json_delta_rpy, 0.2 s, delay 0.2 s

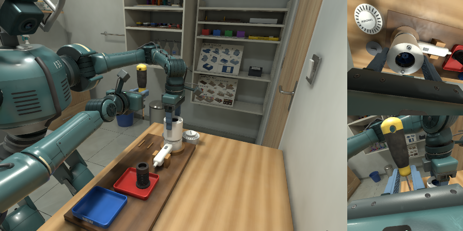R 340 189 272, -1 100 -7, 100 1 -1, 26. L 436 259 144, 1 -1 -100, -1 -100 1, 73. Base. Camera 691 -402 508, -32 84 -43, 93 37 3

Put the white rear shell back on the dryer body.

{"right": {"grip": 0.11}, "left": {"grip": 0.55}}
